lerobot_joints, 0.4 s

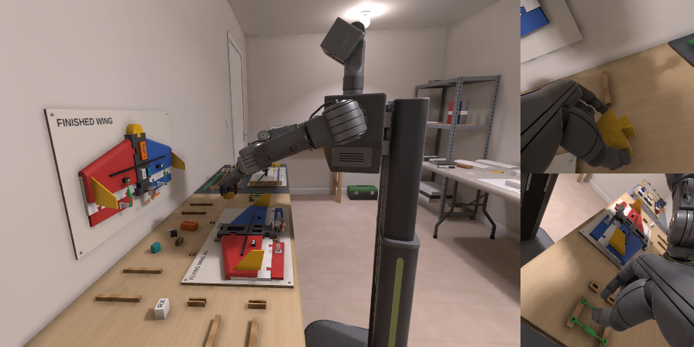R joints 74 65 -86 85 122 -78 -93, 463 -319 120, -1 0 -100, -25 97 0, 7, tips 12 25 105, 13 53 106, 5 36 62, -8 34 55, -18 33 50. L joints 68 -9 -93 58 28 -71 117, 598 -137 58, 17 -30 -94, -87 -50 0, 34, tips 13 -6 105, 13 -70 106, 6 -37 56, -8 -35 50, -18 -34 45. Torso joints 789. Base. Camera 51 915 426, 33 -92 -23, -94 -33 -3
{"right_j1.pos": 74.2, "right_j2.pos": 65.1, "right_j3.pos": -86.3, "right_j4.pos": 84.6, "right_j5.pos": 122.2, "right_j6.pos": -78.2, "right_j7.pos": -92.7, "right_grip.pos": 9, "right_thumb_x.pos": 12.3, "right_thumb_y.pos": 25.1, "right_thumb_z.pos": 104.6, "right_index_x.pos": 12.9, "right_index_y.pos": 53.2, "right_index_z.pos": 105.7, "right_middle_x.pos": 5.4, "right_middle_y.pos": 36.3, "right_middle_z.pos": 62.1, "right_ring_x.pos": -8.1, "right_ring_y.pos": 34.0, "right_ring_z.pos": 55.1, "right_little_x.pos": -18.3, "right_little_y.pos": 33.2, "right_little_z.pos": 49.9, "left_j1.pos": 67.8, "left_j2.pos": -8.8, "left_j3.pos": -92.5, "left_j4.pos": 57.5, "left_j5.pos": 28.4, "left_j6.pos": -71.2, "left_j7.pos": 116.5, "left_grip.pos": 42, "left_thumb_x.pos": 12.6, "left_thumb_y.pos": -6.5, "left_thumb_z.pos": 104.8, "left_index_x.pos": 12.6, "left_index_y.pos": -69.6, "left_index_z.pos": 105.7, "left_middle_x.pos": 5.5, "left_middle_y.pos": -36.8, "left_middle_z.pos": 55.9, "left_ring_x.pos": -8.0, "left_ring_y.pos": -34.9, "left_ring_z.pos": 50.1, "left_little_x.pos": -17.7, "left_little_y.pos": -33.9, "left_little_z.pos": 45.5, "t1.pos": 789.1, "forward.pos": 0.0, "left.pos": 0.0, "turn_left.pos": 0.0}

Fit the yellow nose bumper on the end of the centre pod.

{"right_j1.pos": 74.2, "right_j2.pos": 65.2, "right_j3.pos": -86.3, "right_j4.pos": 84.6, "right_j5.pos": 122.1, "right_j6.pos": -78.2, "right_j7.pos": -92.6, "right_grip.pos": 8, "right_thumb_x.pos": 12.4, "right_thumb_y.pos": 24.8, "right_thumb_z.pos": 104.3, "right_index_x.pos": 12.2, "right_index_y.pos": 54.0, "right_index_z.pos": 105.0, "right_middle_x.pos": 5.4, "right_middle_y.pos": 36.4, "right_middle_z.pos": 62.1, "right_ring_x.pos": -8.2, "right_ring_y.pos": 33.9, "right_ring_z.pos": 55.1, "right_little_x.pos": -18.0, "right_little_y.pos": 33.4, "right_little_z.pos": 49.2, "left_j1.pos": 72.9, "left_j2.pos": 8.5, "left_j3.pos": -92.5, "left_j4.pos": 81.7, "left_j5.pos": 33.4, "left_j6.pos": -67.8, "left_j7.pos": 106.8, "left_grip.pos": 23, "left_thumb_x.pos": 13.1, "left_thumb_y.pos": -12.1, "left_thumb_z.pos": 104.8, "left_index_x.pos": 13.5, "left_index_y.pos": -64.3, "left_index_z.pos": 105.7, "left_middle_x.pos": 5.5, "left_middle_y.pos": -36.8, "left_middle_z.pos": 55.8, "left_ring_x.pos": -8.1, "left_ring_y.pos": -34.5, "left_ring_z.pos": 50.1, "left_little_x.pos": -17.7, "left_little_y.pos": -33.8, "left_little_z.pos": 44.5, "t1.pos": 788.8, "forward.pos": 0.0, "left.pos": 0.0, "turn_left.pos": 0.0}
